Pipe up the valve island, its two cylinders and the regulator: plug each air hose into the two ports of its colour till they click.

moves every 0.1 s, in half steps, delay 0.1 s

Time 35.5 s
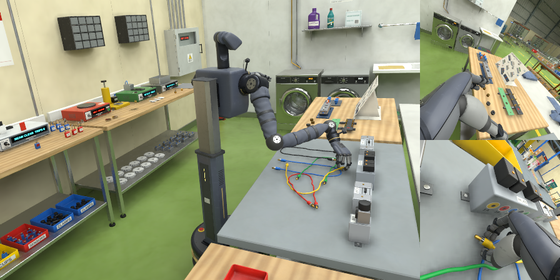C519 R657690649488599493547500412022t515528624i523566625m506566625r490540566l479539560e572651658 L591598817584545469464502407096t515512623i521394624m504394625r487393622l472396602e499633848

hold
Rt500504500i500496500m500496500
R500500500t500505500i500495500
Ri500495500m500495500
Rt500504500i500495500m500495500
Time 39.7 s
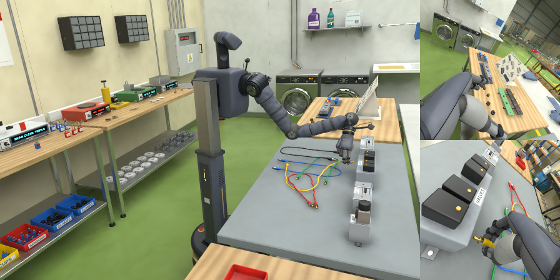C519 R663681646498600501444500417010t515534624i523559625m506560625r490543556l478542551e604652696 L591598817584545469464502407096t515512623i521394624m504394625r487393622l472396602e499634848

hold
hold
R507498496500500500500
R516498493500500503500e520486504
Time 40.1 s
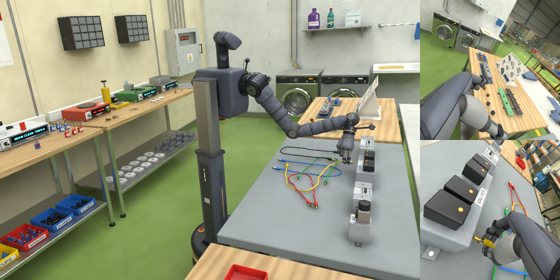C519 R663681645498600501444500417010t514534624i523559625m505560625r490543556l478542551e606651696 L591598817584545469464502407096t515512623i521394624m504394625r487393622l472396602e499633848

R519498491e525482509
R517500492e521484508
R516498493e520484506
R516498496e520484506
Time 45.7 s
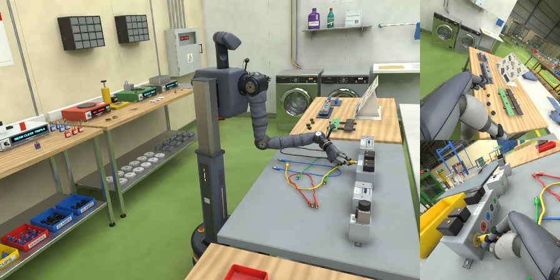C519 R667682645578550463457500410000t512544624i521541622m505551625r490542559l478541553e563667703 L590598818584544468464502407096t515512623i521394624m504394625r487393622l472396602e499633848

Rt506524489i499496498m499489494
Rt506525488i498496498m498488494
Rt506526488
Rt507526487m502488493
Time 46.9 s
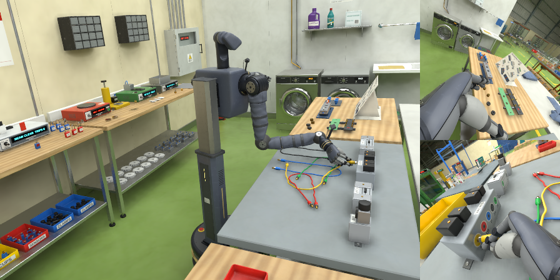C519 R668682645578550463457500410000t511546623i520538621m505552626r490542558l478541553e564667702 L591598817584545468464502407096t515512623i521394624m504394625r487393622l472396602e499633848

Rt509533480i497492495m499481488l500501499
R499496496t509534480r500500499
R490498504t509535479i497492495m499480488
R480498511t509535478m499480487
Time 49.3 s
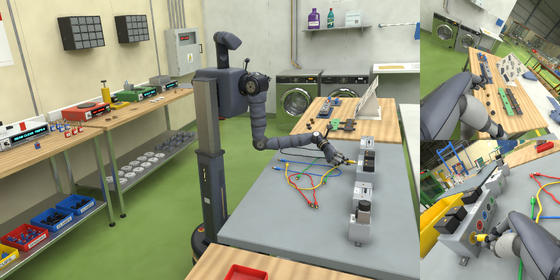C519 R665683647578550463457500410000t512548623i521541622m508555627r490543557l478542552e560667702 L591598817584545469464502407096t515512623i521394624m504394625r487393622l472396602e499633848

Rt507527485i497491495m497480488
Rt507528484m499480488
Rt507528484i496490495
Rt507529483i496490494m498479487
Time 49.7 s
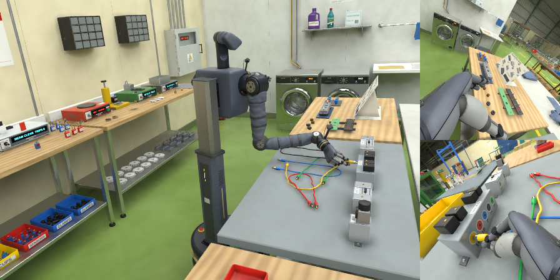C519 R665683647578550463457500410000t512549622i521541622m506554627r490542557l478542552e560667702 L591598817584545469464502407096t515512623i521394624m504394625r487393622l472396602e499633848

Rt508530483i496489494
Rt508531481m498478486
Rr500500499
Rt508532480i495488493m498477486r500501499
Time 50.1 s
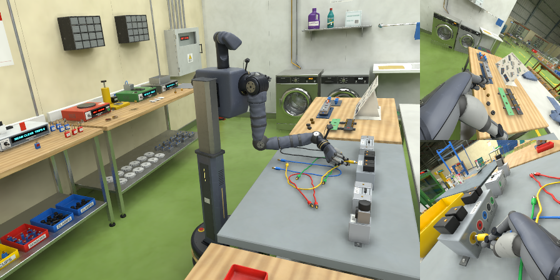C519 R665683647578550463457500410000t512550622i522541622m506554627r490542557l478542552e560667702 L591598817584545469464502407096t515512623i521394624m504394625r487393622l472396602e499633848

Rt508533479m498477485
Ri495488493l500500499
hold
hold
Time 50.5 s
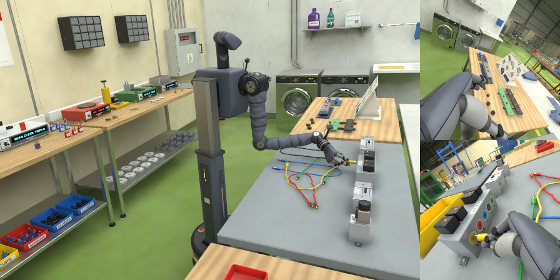C519 R665683647578550463457500410000t512550622i522540622m506554627r490543556l478542551e560667702 L591598817584545469464502407096t515512623i521394624m504394625r487393622l472396602e499633848

hold
hold
hold
hold
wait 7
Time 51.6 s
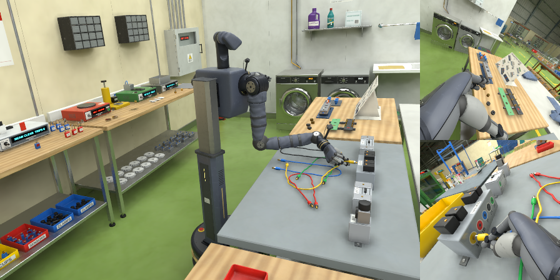C519 R665683647578550463457500410000t512550622i522540622m506554627r490543556l478542551e560667702 L591598817584545469464502407096t515512623i521394624m504394625r487393622l472396602e499633848

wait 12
R510500496
R517500495
R519500494
R517502495
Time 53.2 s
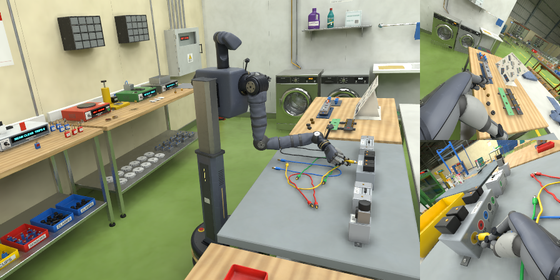C519 R666682647578550463457500410000t512550622i522540622m506554627r490543556l478542551e561667701 L591598817584545469464502407096t515512623i521394624m504394625r487393622l472396602e499633848

R514502495
R512502495
hold
hold
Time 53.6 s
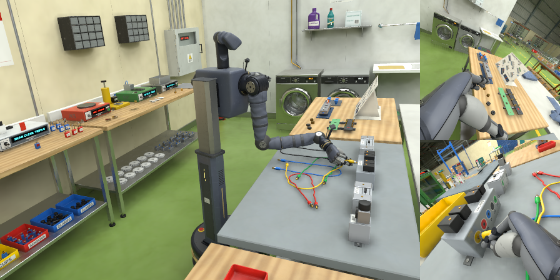C519 R668683646578550463457500410000t512550622i522540622m506554627r490543556l478542551e563666701 L591598817584545468464502407096t515512623i521394624m504394625r487393622l472396602e499633848

R506500497
hold
hold
hold
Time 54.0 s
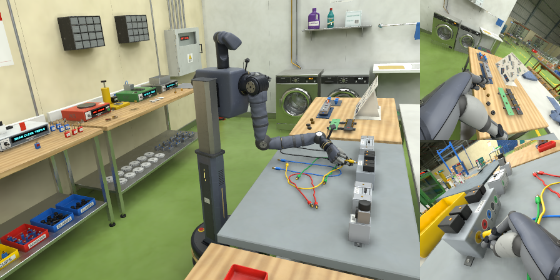C519 R669683646578550463457500410000t512550622i522540622m506554627r490543556l478542551e564666701 L591598817584545468464502407096t515512623i521394624m504394625r487393622l472396602e499633848

hold
hold
hold
hold
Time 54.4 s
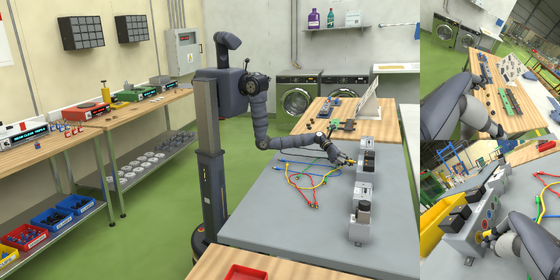C519 R669683646578550463457500410000t512550622i522540622m506554627r490543556l478542551e564666701 L591598817584545468464502407096t515512623i521394624m504394625r487393622l472396602e499633848

hold
hold
hold
hold
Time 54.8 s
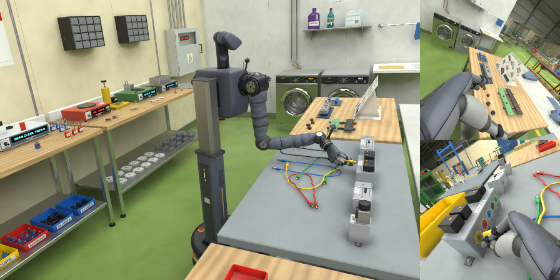C519 R669683646578550463457500410000t512550622i522540622m506554627r490543556l478542551e564666701 L591598817584545468464502407096t515512623i521394624m504394625r487393622l472396602e499633848

hold
hold
hold
hold
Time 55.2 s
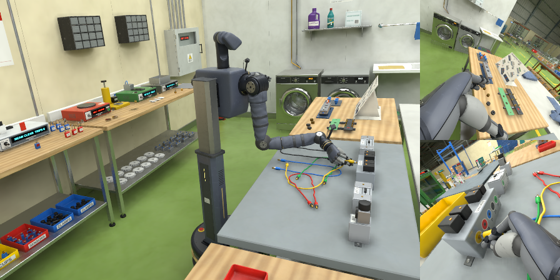C519 R669683646578550463457500410000t512550622i522540622m506554627r490543556l478542551e564666701 L591598817584545468464502407096t515512623i521394624m504394625r487393622l472396602e499633848

hold
hold
hold
hold
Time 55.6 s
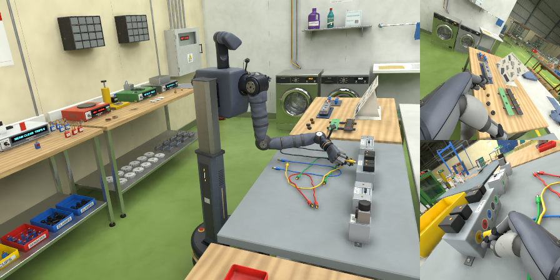C519 R669683646578550463457500410000t512551622i522540622m506554627r490543556l478542551e564666701 L591598817584545468464502407096t515512623i521394624m504394625r487393622l472396602e499633848

hold
hold
hold
hold
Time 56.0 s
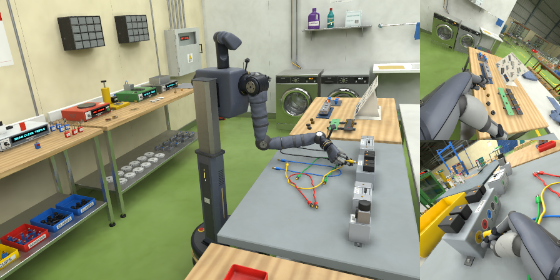C519 R669683646578550463457500410000t512551622i522540622m506554627r490543556l478542551e564666701 L591598817584545469464502407096t515512623i521394624m504394625r487393622l472396602e499633848

hold
hold
hold
hold
hold
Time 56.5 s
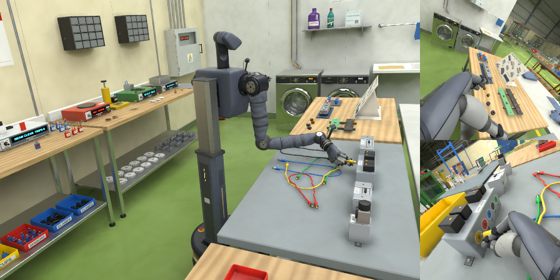C519 R669683646578550463457500410000t512551622i522540622m506554627r490543556l478542551e564666701 L591598817584545468464502407096t515512623i521394624m504394625r487393622l472396602e499633848

hold
hold
hold
hold
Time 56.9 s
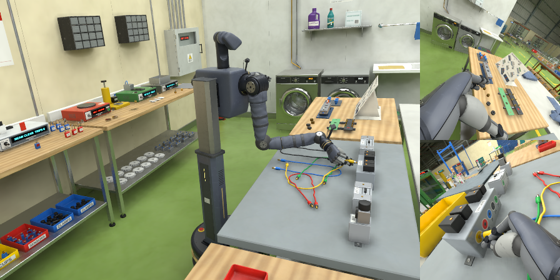C519 R669683646578550463457500410000t512551622i521540622m506554627r490543556l478542551e564666701 L591598817584545468464502407096t515512623i521394624m504394625r487393622l472396602e499633848

hold
hold
hold
hold
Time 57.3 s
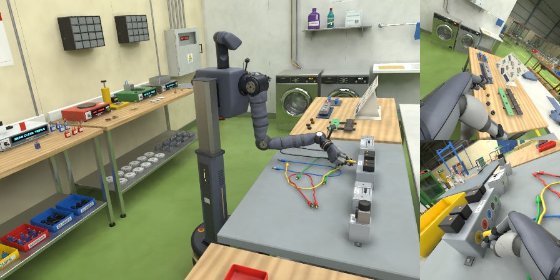C519 R669683646578550463457500410000t512551622i521540622m506554627r490543556l478542551e564666701 L591598817584545468464502407096t515512623i521394624m504394625r487393622l472396602e499633848

hold
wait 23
R488502505
R470500512e466502502
R436498519500498503500e429500476
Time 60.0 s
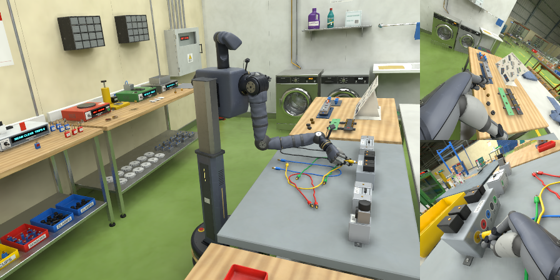C519 R667683647578550463457500410000t512551622i522540622m506554627r490543556l478542551e563667701 L591598817584545469464502407096t515512623i521394624m504394625r487393622l472396602e499633848

R406494519501494507500t507529482i496490494m499478487e399492444
R399492518501486516500t508530481m499478486e389480423
R410492512501478524500t508532479i495489493m498477485e401466406
R431496505503470530500e420454391
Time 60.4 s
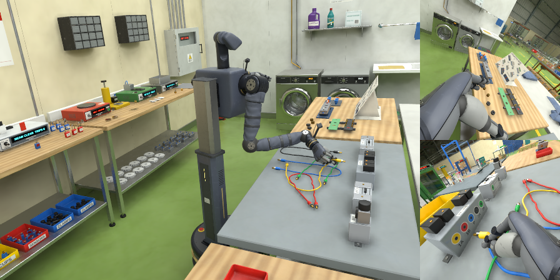C519 R648681651577556468464497407000t512551622i521540622m505554627r490543556l478542551e544665692 L591598817584545468464502407096t515512623i521394624m504394625r487393622l472396602e499633848

R449498495503466530500e439442379
R466502488505464528500i496490494e461428370
R475504482506464527500e476414369
R464508490506464524500t507529482i496491495m498478487e470406389
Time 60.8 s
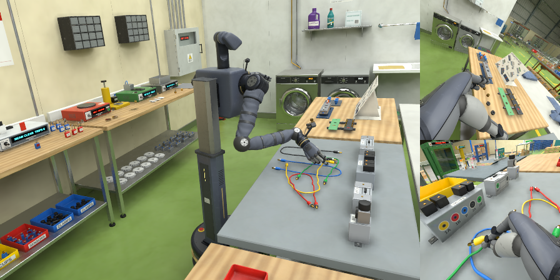C519 R638682651568572488489495401000t513551622i521540621m507554627r490543556l478542551e530653667 L591598817584545468464502407096t515512623i521394624m504394625r487393622l472396602e499633848

R449512501508464520500t506522488i498494497m498481489r499500499e453412423
R447514514507470516500t505514493i499497498m499485492r499501498l500501499e450432459
R457514518505478512500t504512495i499498499m499487493
R476510512i499497499m498486493r500500499
